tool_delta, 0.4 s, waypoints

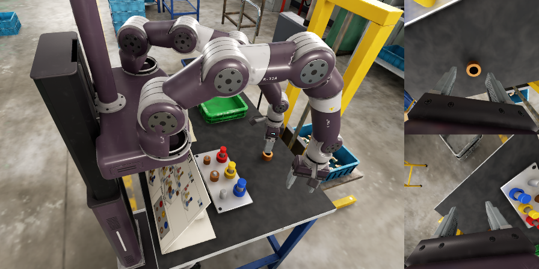R 365 680 462, 1 100 -1, -98 1 18, 63. L 325 761 727, 4 100 -1, 17 1 99, 67. Base. Camera 1660, 4 70 71, 100 -5 0

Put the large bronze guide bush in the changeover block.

R500501500 L483513535499484495500 B500500500
